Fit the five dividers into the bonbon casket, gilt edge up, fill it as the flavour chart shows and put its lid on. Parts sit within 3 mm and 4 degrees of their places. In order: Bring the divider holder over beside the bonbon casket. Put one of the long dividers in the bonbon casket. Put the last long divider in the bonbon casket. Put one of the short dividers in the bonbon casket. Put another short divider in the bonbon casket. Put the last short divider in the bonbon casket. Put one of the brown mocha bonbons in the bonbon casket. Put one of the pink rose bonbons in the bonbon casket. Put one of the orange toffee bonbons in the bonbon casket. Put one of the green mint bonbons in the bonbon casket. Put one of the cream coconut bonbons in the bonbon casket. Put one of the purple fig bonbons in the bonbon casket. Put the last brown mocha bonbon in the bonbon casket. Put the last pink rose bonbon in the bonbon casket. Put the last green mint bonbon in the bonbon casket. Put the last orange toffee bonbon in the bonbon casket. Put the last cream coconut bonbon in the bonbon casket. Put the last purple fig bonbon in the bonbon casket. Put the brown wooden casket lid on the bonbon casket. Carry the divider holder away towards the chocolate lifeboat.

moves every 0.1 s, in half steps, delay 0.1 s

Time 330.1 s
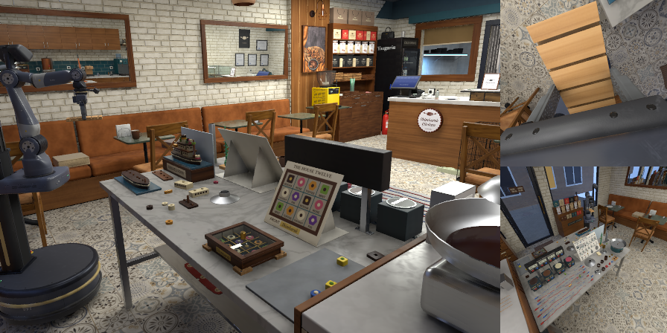C515 R274559746500600500535500406079e188502737

B530535490
B533537489
B534538489
B536540489
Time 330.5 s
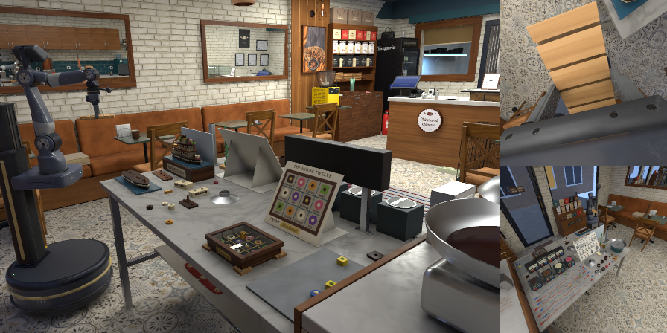C515 R287559760500600500532500405079e200502753

B537543488
B538544487
B540546487
B542547487
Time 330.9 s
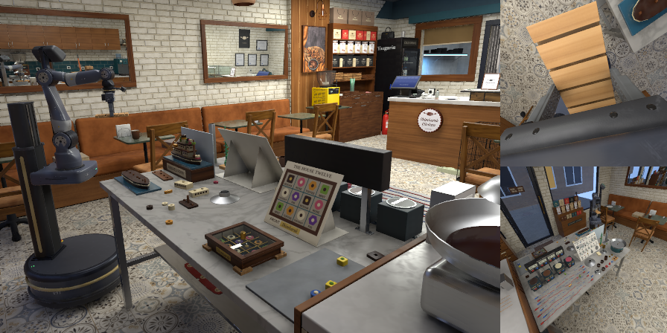C515 R302559777500600500529500404079e215502773

B544549486
B545550486
B545551486
B545552485
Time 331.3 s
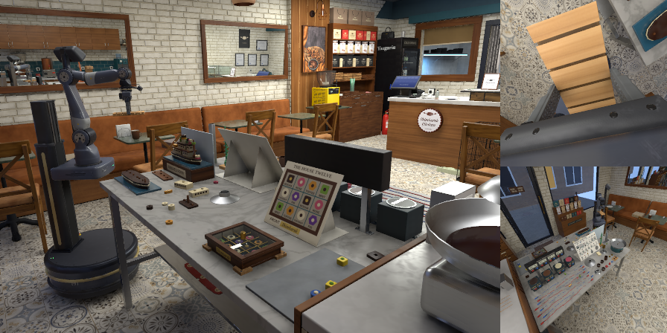C515 R322559795500600500525500403079e234502794

B547554484
B549555484
B549555485
B550556484
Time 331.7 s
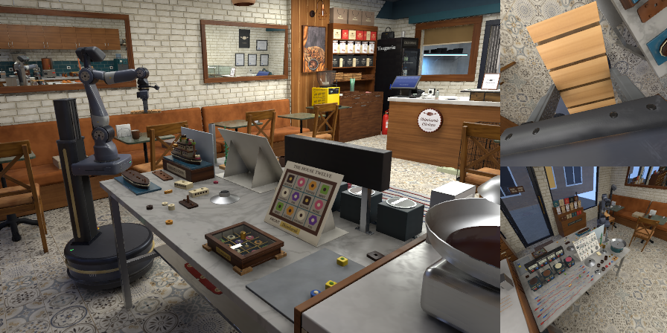C515 R343559813500600500520500402079e255502816

B549555484
B550556484
B551558484
B551557484
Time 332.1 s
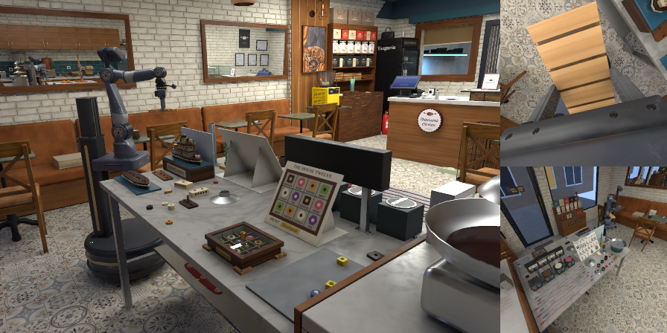C515 R366559831500600500515500401079e279502839

B551557483
B551558483
B551558484
B550557484
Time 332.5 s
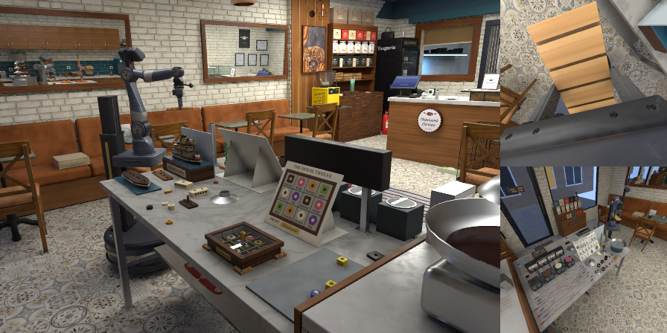C515 R391559849500600500510500401079e304502860

B549555484
B550556484
B549555485
B548554485
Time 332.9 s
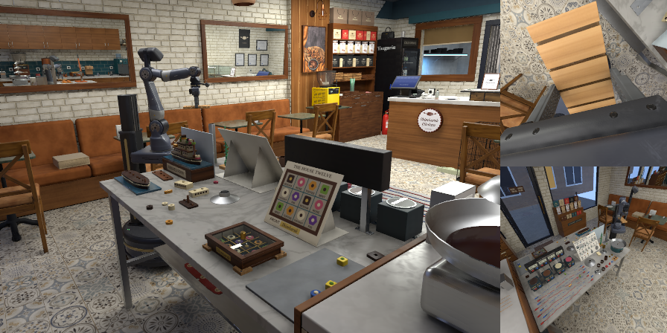C515 R416559865500600500506500400079e330502881

B547554484
B546553485
B545551486
B544549486
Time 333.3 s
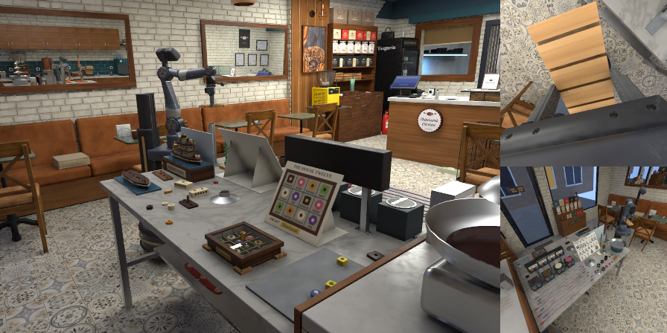C515 R440559879500600500501500400079e355502899

B543548486
B542548486
B540546487
B539544488
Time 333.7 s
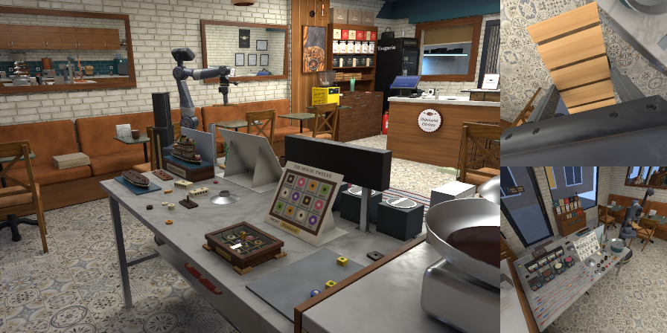C515 R463559890500600500497500400079e379502914

B538542488
B535540488
B533538489
B533537490
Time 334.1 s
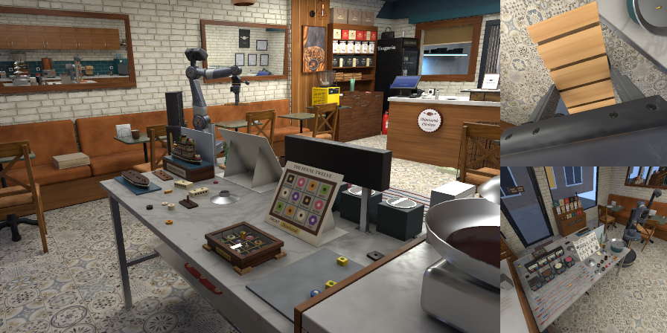C515 R483559899500600500493500400079e400502927

B531535490
B529533491
B526531491
B524528492
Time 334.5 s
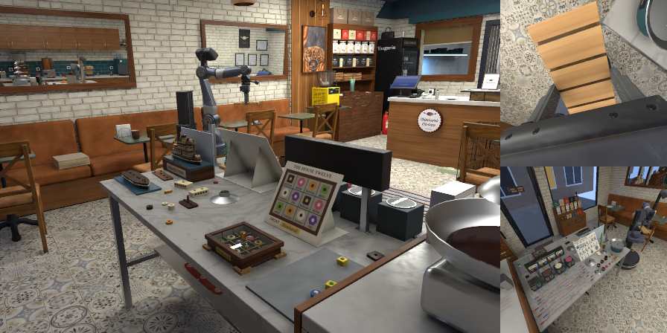C515 R499559906500600500490500400079e418502936

B522525493
B521523493
B518521494
B516519495
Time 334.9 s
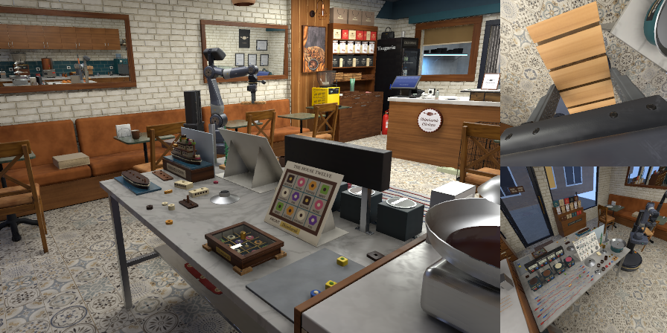C515 R512559911500600500488500401079e432502943

B514516496
B512513496
B510511497
B507508498
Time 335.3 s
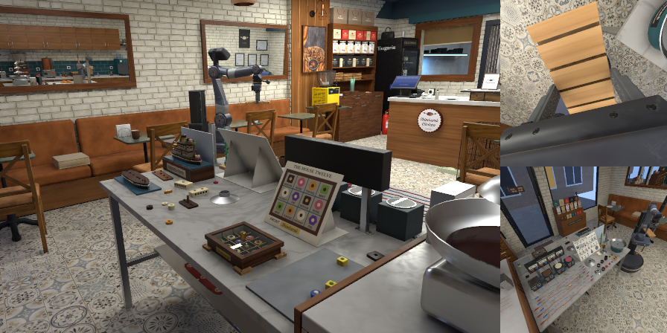C515 R519559914500600500487500401079e440502947

B505506498
hold
hold
hold
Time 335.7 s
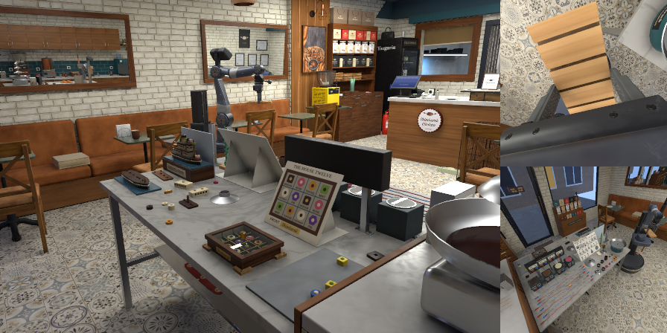C515 R522559915500600500486500401079e443502949

hold
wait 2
B501501499
B503504496
B506507493
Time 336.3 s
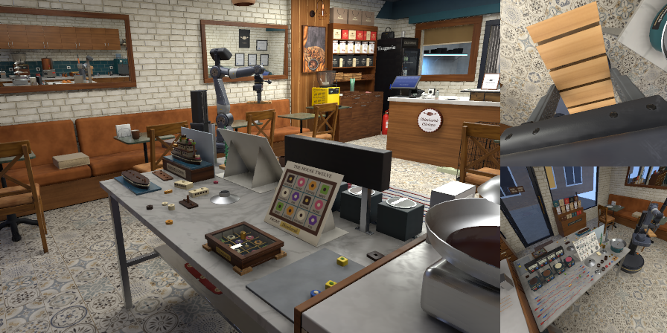C515 R521559915500600500486500401079e443502949

B509509490
B511511487
B513514484
B515516481
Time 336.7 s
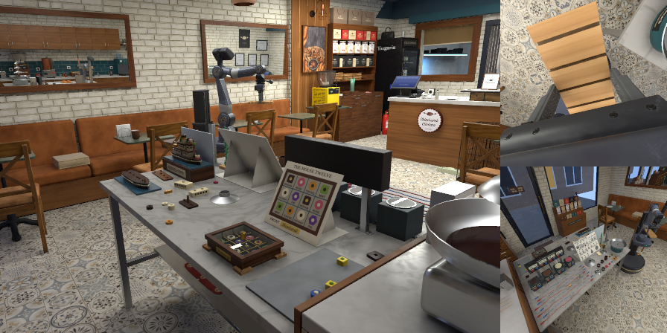C515 R525559914500600500483500401079e448502951

B518519479
B520521476
B522524473
B524525471
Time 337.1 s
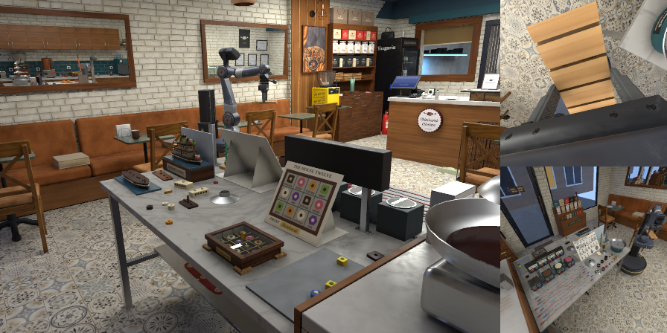C515 R533559913500600500477500403079e458502954

B527528468
B530530466
B531532464
B533533461
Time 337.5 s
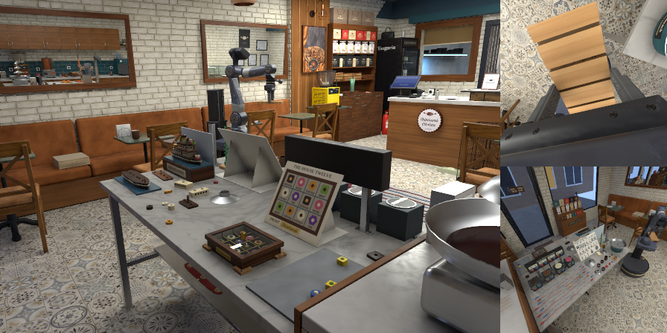C515 R544559910500600500468500405079e474502959

B535536458
B537538456
B539539455
B541541452
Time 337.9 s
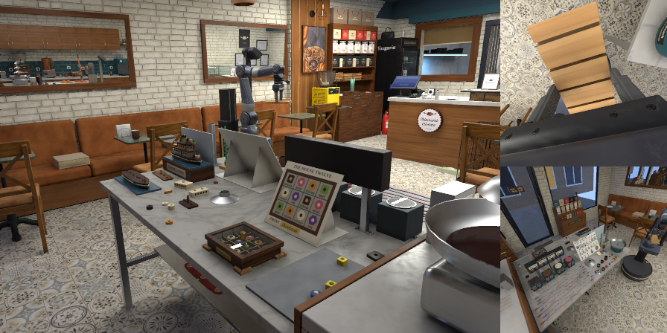C515 R558559905500600500456500410079e495502962

B542542451
B543543449
B546545447
B548547445
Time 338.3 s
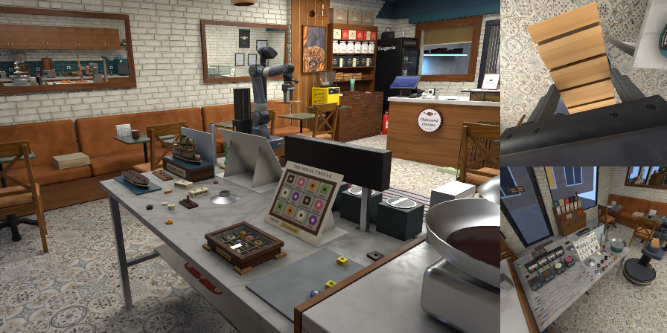C515 R575559897500600500443500418079e520502962

B548548445
B548548444
B550550441
B551551440
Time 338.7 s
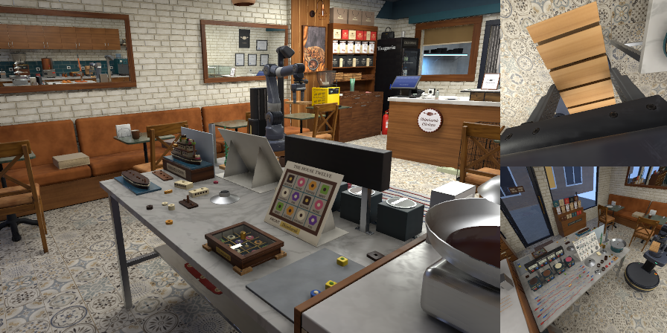C515 R591559884500600500430500428079e549502957

B552551440
B553551439
B554552438
B554553439
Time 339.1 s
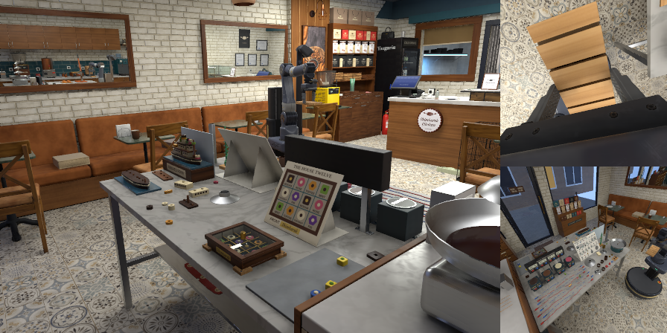C515 R607559867500600500418500442079e579502947

B554553437
B555554436
B555554436
B554553438
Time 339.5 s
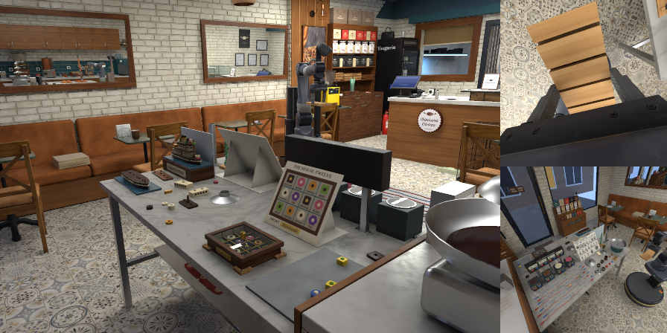C515 R619559847500600500409500459079e607502931

B555553437
B554552438
B554553438
B553552439
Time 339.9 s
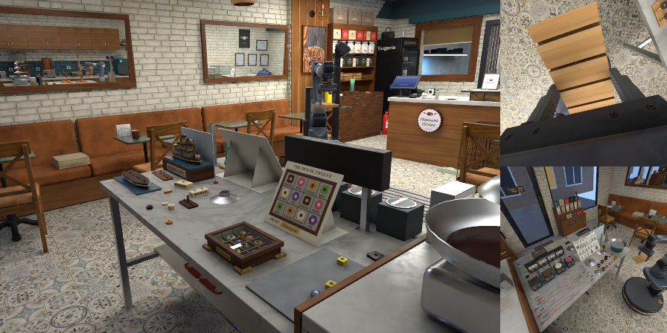C515 R628559825500600500403500477079e631502910

B553552438
B552551440
B551550441
B550550442
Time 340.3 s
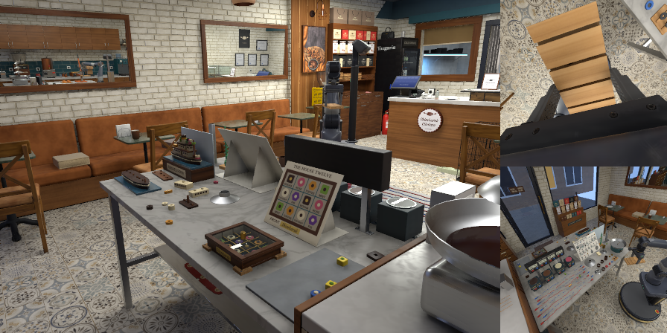C515 R632559803500600500400500495079e651502885

B548548444
B548548444
B547546446
B546545447
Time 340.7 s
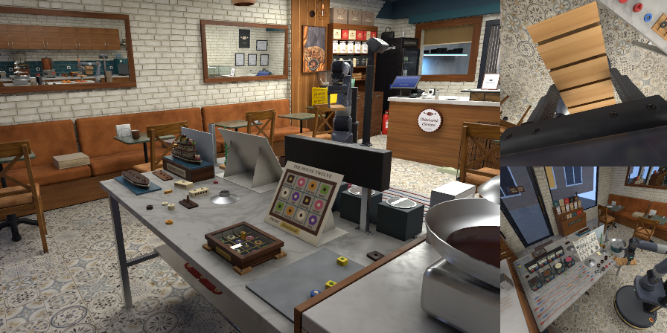C515 R632559781500600500401500513079e665502860

B544543449
B541542451
B540541452
B538539455
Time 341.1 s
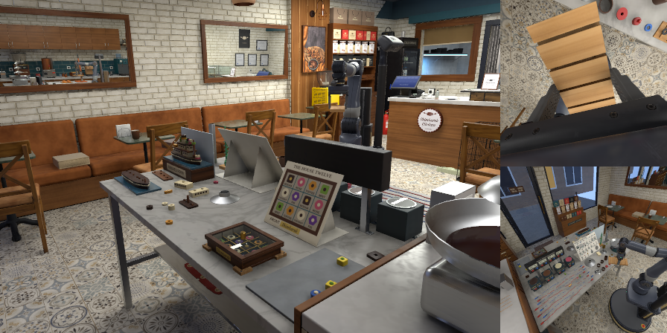C515 R628559762500600500404500528079e674502834

B537537457
B535535460
B533533461
B531532463
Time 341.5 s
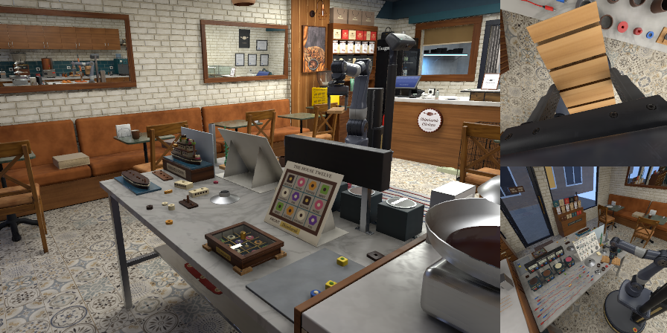C515 R624559747500600500409500540079e678502812

B529530466
B527528469
B524525471
B522523473
